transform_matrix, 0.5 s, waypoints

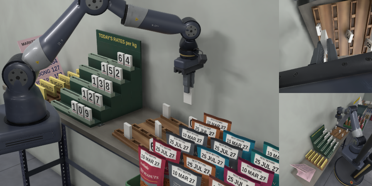R 610 -221 204, 1 0 -100, -95 -31 -1, 11. Base. Camera -165 -1448 762, 40 84 -37, 90 -43 -2
matrix: 0.309 -0.951 0.015 0.610 -0.951 -0.310 0.001 -0.221 0.003 -0.014 -1.000 0.204; gripper: 0.011
base: 0.000 0.000 0.000

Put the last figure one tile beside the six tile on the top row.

matrix: 0.846 -0.533 0.007 0.571 -0.533 -0.846 0.006 -0.116 0.003 -0.009 -1.000 0.251; gripper: 0.000
